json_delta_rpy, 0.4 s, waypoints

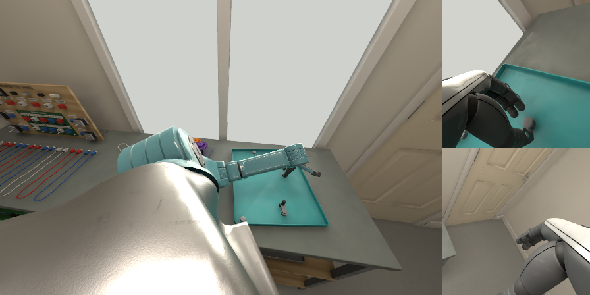R 459 -111 506, 0 0 -100, 100 0 0, 96, tips 15 -12 123, 21 106 124, 4 106 125. L 519 398 36, 0 1 -100, -68 -73 0, 28, tips 15 -25 125, 24 -69 125, 7 -68 126. Base. Head 71 42. Camera 93 80 577, 24 71 -66, 95 -32 0

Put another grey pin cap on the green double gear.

{"right": {"position": {"x": 0.2, "y": -0.2, "z": -0.1}}, "left": {"position": {"x": 0.2, "y": -0.3, "z": -16.4}, "rotation": {"roll": -0.5, "pitch": 0.0, "yaw": 0.0}, "thumb": {"thumb_x": 0.1, "thumb_y": 0.0, "thumb_z": 0.0}, "index": {"index_x": 0.0, "index_y": -0.5, "index_z": 0.0}, "middle": {"middle_x": 0.0, "middle_y": -0.1, "middle_z": 0.0}}, "base": {"forward": 0.1, "left": -0.1, "turn_left": 0.0}}
